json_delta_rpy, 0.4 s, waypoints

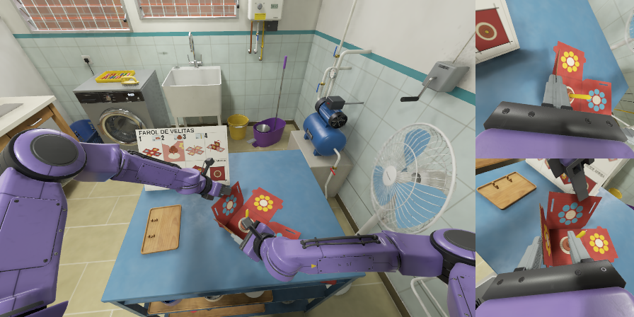R 431 25 923, 59 53 -61, 79 -50 34, 50. L 594 95 913, 42 -53 -74, -51 -81 30, 1. Base. Camera 133 8 1519, 74 7 -67, 9 -100 0

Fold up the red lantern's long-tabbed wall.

{"right": {"position": {"x": 29.1, "y": -18.7, "z": 5.7}, "rotation": {"roll": 0.0, "pitch": -0.1, "yaw": -0.1}}, "left": {"position": {"x": -0.5, "y": 0.1, "z": -0.2}, "rotation": {"roll": 0.1, "pitch": 0.1, "yaw": -0.3}, "grip": 0.00}}
